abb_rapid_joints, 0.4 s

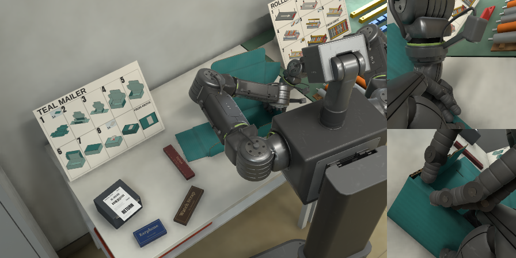R joints 93 34 -134 87 -32 29 98, 491 -121 31, 0 -1 -100, 1 100 -1, 5, tips 13 32 102, 17 50 104, 2 50 104, -11 50 101, -24 50 92. L joints 92 5 -117 105 42 -54 102, 428 -121 93, -9 -13 -99, -91 41 3, 9, tips 12 -28 104, 18 -50 105, 3 -49 104, -10 -51 102, -23 -52 92. Torso joints 797. Base. Camera -549 598 1391, 61 -22 -76, -39 -92 -5
T_ROB_R: MoveAbsJ [93.0,34.3,-133.5,87.3,-32.2,28.6,97.8], vmax, fine, tool0;
T_ROB_R: g_MoveTo 4.9;
T_ROB_R: Set_thumb [12.7,32.3,101.6];
T_ROB_R: Set_index [17.0,49.5,104.2];
T_ROB_R: Set_middle [2.2,49.9,103.6];
T_ROB_R: Set_ring [-10.7,50.1,101.1];
T_ROB_R: Set_little [-24.0,49.5,91.9];
T_ROB_L: MoveAbsJ [91.7,5.3,-117.3,105.3,42.4,-54.3,102.3], vmax, fine, tool0;
T_ROB_L: g_MoveTo 8.7;
T_ROB_L: Set_thumb [12.4,-28.4,104.0];
T_ROB_L: Set_index [17.6,-50.2,105.1];
T_ROB_L: Set_middle [3.4,-49.1,104.0];
T_ROB_L: Set_ring [-10.4,-50.8,102.4];
T_ROB_L: Set_little [-23.3,-52.1,91.8];
Set_torso [797.0];
Set_base [0.0,0.0,0.0];

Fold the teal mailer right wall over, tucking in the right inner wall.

T_ROB_R: MoveAbsJ [92.3,34.3,-133.1,86.5,-31.9,29.0,97.4], vmax, fine, tool0;
T_ROB_R: g_MoveTo 0.0;
T_ROB_R: Set_thumb [13.4,46.2,96.4];
T_ROB_R: Set_index [17.0,38.8,100.1];
T_ROB_R: Set_middle [3.2,44.3,100.5];
T_ROB_R: Set_ring [-10.8,47.7,100.0];
T_ROB_R: Set_little [-24.0,48.3,91.7];
T_ROB_L: MoveAbsJ [88.0,6.2,-115.9,104.0,40.7,-55.1,100.0], vmax, fine, tool0;
T_ROB_L: g_MoveTo 2.5;
T_ROB_L: Set_thumb [13.6,-36.3,101.8];
T_ROB_L: Set_index [17.6,-46.2,104.1];
T_ROB_L: Set_middle [3.4,-49.6,104.2];
T_ROB_L: Set_ring [-10.4,-50.7,102.4];
Set_torso [794.6];
Set_base [0.0,0.1,0.0];
